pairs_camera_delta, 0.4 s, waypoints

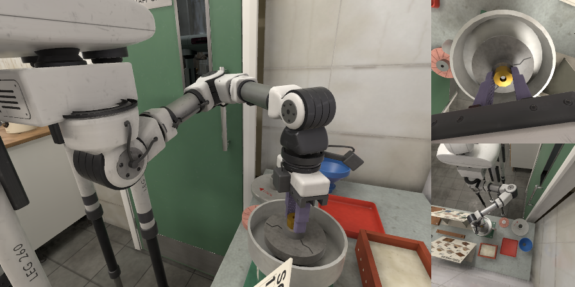R 158 151 433, 5 93 37, 10 36 -93, 30. Base. Camera 513, -5 -92 -38

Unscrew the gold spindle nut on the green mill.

position x=+0 y=+0 z=+0 rotation rx=-2.7 ry=-49.5 rz=-19.6 grip=-30 | base forward=+0 left=+0 turn_left=+0.0
